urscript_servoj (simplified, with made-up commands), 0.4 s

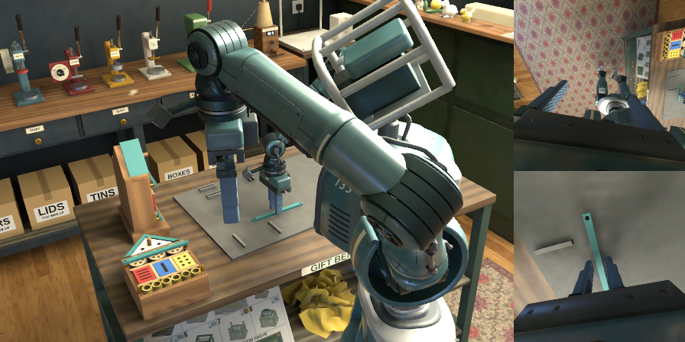R joints 39 111 -85 116 -92 43 -19, 200 -518 31, 1 2 -100, 42 -91 -2, 23. L joints 163 41 -119 92 -38 112 -133, 327 228 535, 0 0 -100, 0 -100 0, 110. Torso joints 489. Base. Camera 319 911 935, -4 -88 -48, -100 8 -5
right: servoj([0.6784, 1.9409, -1.4888, 2.0179, -1.5972, 0.7473, -0.3355])
right: rq_move(202)
left: servoj([2.8377, 0.7139, -2.0827, 1.6000, -0.6583, 1.9567, -2.3209])
left: rq_move(0)
set_torso([0.489])
set_base([0.000, 0.000, 0.0000])

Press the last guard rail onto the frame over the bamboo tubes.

right: servoj([0.6696, 1.9179, -1.5005, 2.0028, -1.6159, 0.7279, -0.3217])
